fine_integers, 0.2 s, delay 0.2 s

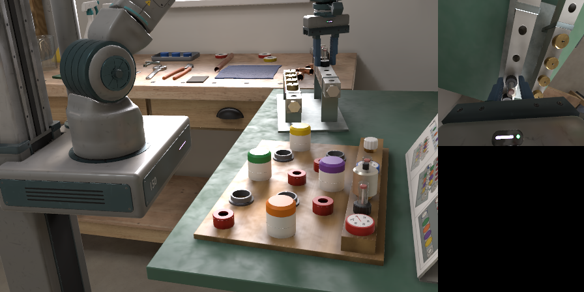R 488 465 136, 0 0 -100, -92 -38 0, 33. Base. Camera 484 -824 397, -21 91 -36, 98 21 -6
48789,46539,13581,-26101,17460,51,3255,0,0,0

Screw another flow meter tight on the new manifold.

48755,46605,13608,-31130,4275,42,3255,-2,1,3
